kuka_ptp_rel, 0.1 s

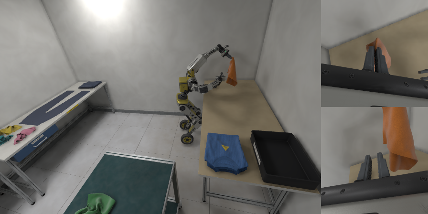R joints 152 69 -144 128 -138 -16 -114, 419 -109 1120, 46 89 0, 89 -46 0, 15. L joints 135 15 -87 58 -77 75 1, 551 20 1295, 69 -39 -61, -65 -71 -28, 4. Torso joints 298. Base. Camera -172 -1970 1913, -11 84 -54, 99 5 -13

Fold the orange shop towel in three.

R: PTP_REL {A1 -0.07, A2 -0.03, A3 0.06, A4 -0.01, A5 0.04, A6 0.02, A7 -0.04}
L: PTP_REL {A1 -0.18, A2 -0.01, A3 -0.01, A4 -0.15, A5 0.67, A6 0.55, A7 3.13}
L: GRIP(1.8)
